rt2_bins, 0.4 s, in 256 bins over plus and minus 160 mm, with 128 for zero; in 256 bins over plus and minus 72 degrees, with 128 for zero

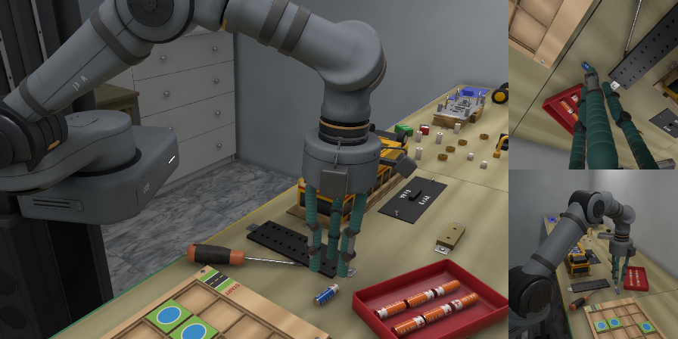R 490 -123 72, -1 0 -100, -79 61 1, 32. Base. Camera 467 -644 461, -16 89 -42, 98 17 0

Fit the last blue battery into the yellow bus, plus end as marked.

0 126 128 117 128 128 129 191 128 128 128
